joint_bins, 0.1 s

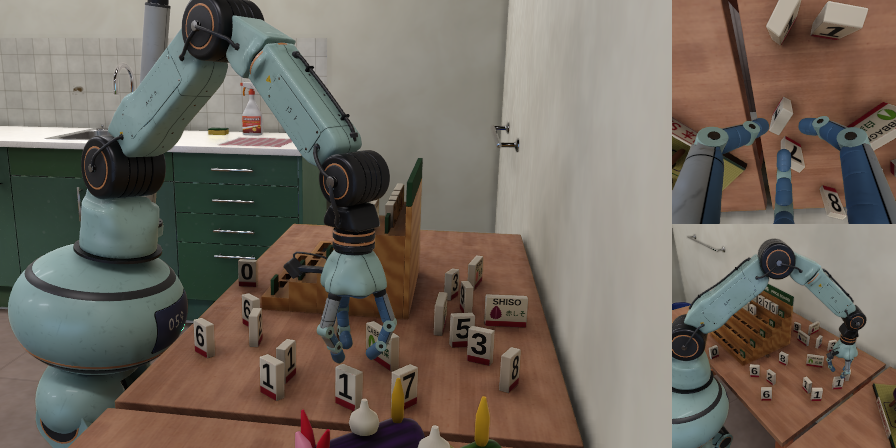R joints 31 36 89 6 48 -91, 463 -283 913, 0 0 -100, 55 84 0, 40, tips 0 -28 147, 24 14 146, -24 14 147. Torso joints 275. Base. Camera 613 -1229 1333, -18 96 -24, 98 18 0

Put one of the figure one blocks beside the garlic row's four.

128 131 127 128 126 128 72 128 128 128 128 128 128 128 128 128 128 128 128 128
